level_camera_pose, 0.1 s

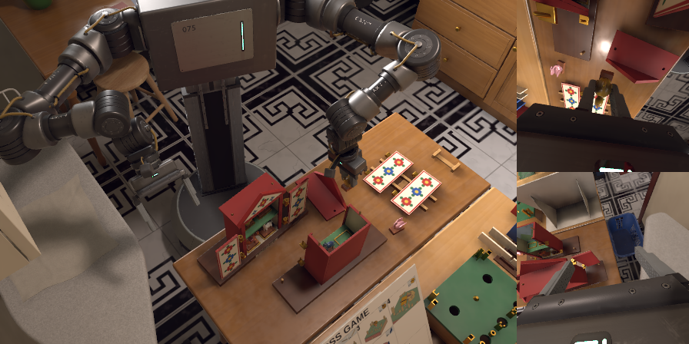R -216 973 571, 41 71 -58, -81 0 -58, 110. L 257 1160 793, 21 98 -3, -61 16 78, 26. Base. Camera 1314, -1 82 58, 100 1 0
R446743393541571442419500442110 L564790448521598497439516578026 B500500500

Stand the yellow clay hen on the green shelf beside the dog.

L556786437521598496439516578020
